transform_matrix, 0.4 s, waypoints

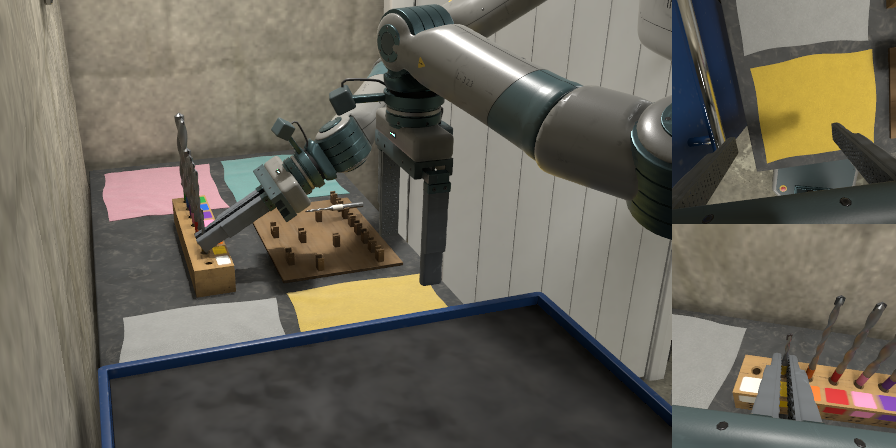R 812 36 867, 83 22 -50, 26 -97 0, 9. L 531 263 954, 0 0 -100, 25 -97 0, 128. Camera 656 1120 1378, -4 -91 -41, -100 4 -1
right matrix: 0.488 0.255 0.835 0.812 0.129 -0.967 0.220 0.036 0.863 0.000 -0.505 0.867; gripper: 0.009
left matrix: 0.969 0.249 0.001 0.531 0.249 -0.969 -0.003 0.263 0.000 0.003 -1.000 0.954; gripper: 0.128

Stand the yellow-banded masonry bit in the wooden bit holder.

right matrix: 0.488 0.255 0.835 0.813 0.130 -0.967 0.219 0.036 0.863 0.001 -0.505 0.867; gripper: 0.019
left matrix: 0.969 0.248 0.001 0.531 0.248 -0.969 -0.003 0.263 0.000 0.003 -1.000 0.954
